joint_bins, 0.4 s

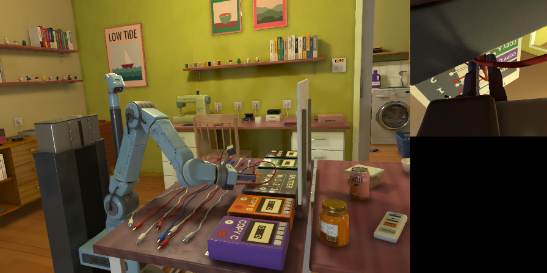R joints 5 18 -18 112 92 68 32, 632 -53 70, 85 49 -19, -50 86 0, 11. Torso joints 174. Base. Camera 853 -972 392, -37 91 -19, 93 36 -7

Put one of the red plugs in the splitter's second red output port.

128 131 128 130 129 128 125 0 128 128 128 128
